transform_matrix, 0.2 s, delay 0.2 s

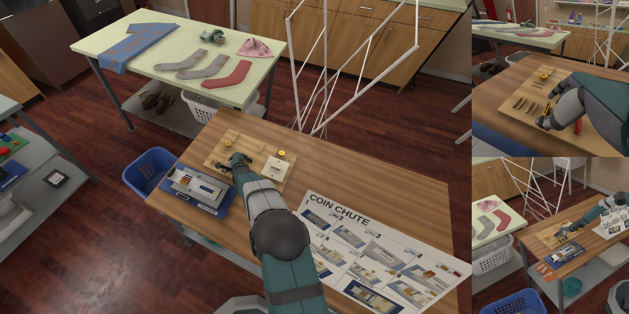R -48 754 43, -49 30 -82, 53 85 0, 30, tips 15 16 124, 15 78 125, 6 43 74. Base. Head 85 55. Camera -54 246 825, 5 57 -82, 100 -9 0
matrix: -0.695 0.528 -0.488 -0.048 0.435 0.849 0.299 0.754 0.572 -0.005 -0.820 0.043; gripper: 0.030; thumb: 0.015 0.016 0.124; index: 0.015 0.078 0.125; middle: 0.006 0.043 0.074
base: 0.000 0.000 0.000
head: 1.482 0.958

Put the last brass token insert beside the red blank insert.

matrix: -0.694 0.530 -0.487 -0.047 0.434 0.848 0.304 0.753 0.574 0.000 -0.819 0.037; gripper: 0.029; thumb: 0.015 0.018 0.124; index: 0.015 0.076 0.125
head: 1.481 0.959
